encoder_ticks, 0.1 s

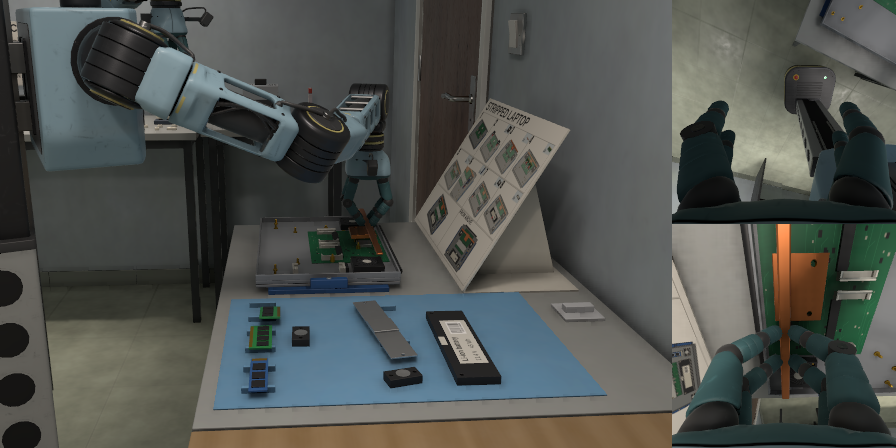R joints 62 12 -63 70 -123 99 72, 534 -58 53, -1 -1 -100, -92 38 0, 4, tips 19 -9 130, 19 11 131, -19 12 131, -19 -9 130. L joints 120 75 -75 144 -48 108 -13, 239 224 306, 0 0 -100, 0 -100 0, 112, tips 19 66 131, 19 -66 131, -19 -66 131, -19 66 131. Torso joints 677. Base. Camera -106 -1209 427, 43 86 -28, 90 -44 0
2757,2187,1328,2848,653,3172,2865,4,19,-9,130,19,11,131,-19,12,131,-19,-9,130,3418,2904,1190,3688,1498,3271,1896,112,19,66,131,19,-66,131,-19,-66,131,-19,66,131,677,0,0,2048

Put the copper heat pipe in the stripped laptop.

2757,2186,1327,2844,652,3171,2864,0,19,10,120,19,-20,111,-19,-19,112,-19,20,112,3418,2904,1190,3688,1498,3271,1896,112,19,66,131,19,-66,131,-19,-66,131,-19,66,131,677,0,0,2048
